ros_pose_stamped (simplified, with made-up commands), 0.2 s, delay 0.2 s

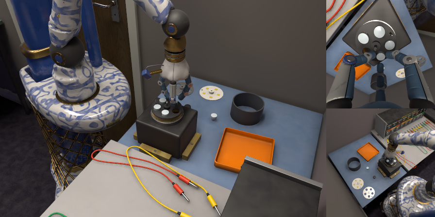R 385 185 931, 0 -1 -100, -66 75 0, 28, tips 0 -22 146, 19 11 146, -20 10 146. Base. Camera 921 -311 1516, -58 49 -65, 65 76 -1
pose: {position: {x: 0.3848, y: 0.1854, z: 0.9307}, orientation: {x: 0.355, y: -0.935, z: 0.002, w: 0.002}}
gripper: {position: 0.0277}
thumb: {thumb_x: 0.0000, thumb_y: -0.0215, thumb_z: 0.1462}
index: {index_x: 0.0190, index_y: 0.0107, index_z: 0.1465}
middle: {middle_x: -0.0196, middle_y: 0.0104, middle_z: 0.1462}
base: {forward: 0.0000, left: 0.0000, turn_left: 0.000}

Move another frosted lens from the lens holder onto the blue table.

pose: {position: {x: 0.3849, y: 0.1855, z: 0.9215}, orientation: {x: 0.355, y: -0.935, z: 0.002, w: 0.000}}
gripper: {position: 0.0274}
index: {index_x: 0.0186, index_y: 0.0108, index_z: 0.1466}
middle: {middle_x: -0.0196, middle_y: 0.0106, middle_z: 0.1462}
base: {forward: 0.0000, left: 0.0001, turn_left: 0.000}
